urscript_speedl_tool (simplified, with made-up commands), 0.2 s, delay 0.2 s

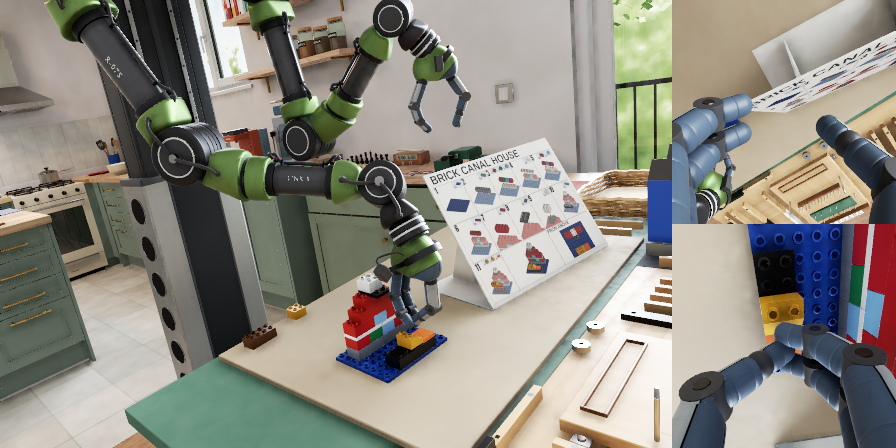R 70 385 757, -12 98 12, -65 -17 74, 0, tips 0 -1 142, 12 2 145, -12 2 145. L 208 92 1039, 0 100 0, 100 0 4, 46, tips 0 32 146, 12 -30 146, -12 -31 147. Base. Camera 467, -4 25 97, 99 17 0

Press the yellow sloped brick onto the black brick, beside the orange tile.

right: speedl(in_tool([0.002, -0.008, 0.040, 0.00, 0.00, 0.00]), a=5)
right: rq_move(255)
right: set_thumb([0.000, -0.023, 0.006])
right: set_index([0.000, 0.016, 0.006])
right: set_middle([0.000, 0.016, 0.006])
left: speedl(in_tool([0.000, 0.000, 0.000, 0.00, 0.00, 0.00]), a=5)
left: rq_move(163)
left: set_thumb([0.000, 0.000, 0.000])
left: set_index([0.000, 0.000, 0.000])
left: set_middle([0.000, 0.000, 0.000])
set_base([0.000, 0.000, 0.00])
